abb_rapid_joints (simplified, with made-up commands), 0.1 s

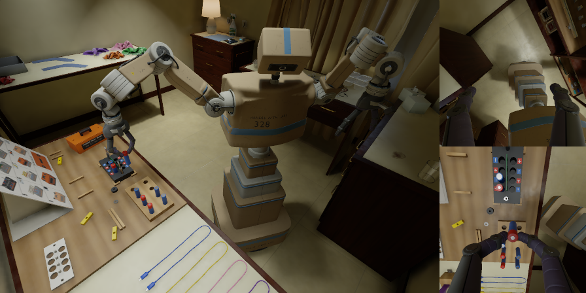R joints 14 138 -43 84 -67 50 -49, 154 -672 987, 1 1 -100, -51 86 0, 13, tips 0 -15 145, 0 15 146. L joints 160 2 -133 77 -83 72 -129, 370 173 1113, 0 0 -100, 0 -100 0, 126, tips 0 75 146, 0 -74 147. Torso joints 380. Base. Camera 867 -479 1556, -74 21 -64, 25 97 2
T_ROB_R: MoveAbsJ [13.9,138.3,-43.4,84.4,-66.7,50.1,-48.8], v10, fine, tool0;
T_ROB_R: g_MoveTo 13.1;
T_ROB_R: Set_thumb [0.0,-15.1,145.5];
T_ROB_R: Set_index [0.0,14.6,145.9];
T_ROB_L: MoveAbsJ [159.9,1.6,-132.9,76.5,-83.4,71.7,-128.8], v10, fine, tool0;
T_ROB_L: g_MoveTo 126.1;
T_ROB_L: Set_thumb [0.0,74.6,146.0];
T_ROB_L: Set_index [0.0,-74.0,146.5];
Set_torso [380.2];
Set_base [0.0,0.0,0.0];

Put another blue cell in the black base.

T_ROB_R: MoveAbsJ [9.0,138.5,-52.1,72.8,-65.0,58.0,-60.2], v500, fine, tool0;
T_ROB_R: g_MoveTo 0.4;
T_ROB_R: Set_thumb [0.0,-0.1,139.0];
T_ROB_R: Set_index [0.0,-6.9,136.4];
T_ROB_L: MoveAbsJ [159.9,1.5,-133.0,76.5,-83.4,71.7,-128.8], v10, fine, tool0;
